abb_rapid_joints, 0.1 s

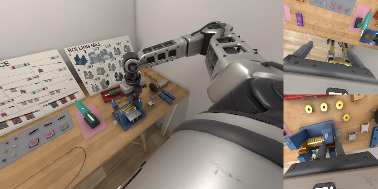R joints 98 59 -109 120 -93 77 61, 376 -233 86, 0 0 -100, 0 -100 0, 27. L joints 136 51 -102 111 -54 102 -119, 342 207 351, 0 0 -100, 0 -100 0, 110. Torso joints 390. Base. Head -40 46. Camera 102 -52 464, 53 -45 -72, -64 -77 0
T_ROB_R: MoveAbsJ [97.9,58.8,-109.4,119.6,-92.7,76.9,60.6], vmax, fine, tool0;
T_ROB_R: g_MoveTo 26.8;
T_ROB_L: MoveAbsJ [136.4,51.3,-102.1,111.2,-54.3,102.4,-119.1], vmax, fine, tool0;
T_ROB_L: g_MoveTo 110.0;
Set_torso [389.9];
Set_base [0.0,0.0,0.0];
Set_head [-40.0,46.1];

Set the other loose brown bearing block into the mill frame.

T_ROB_R: g_MoveTo 66.8;
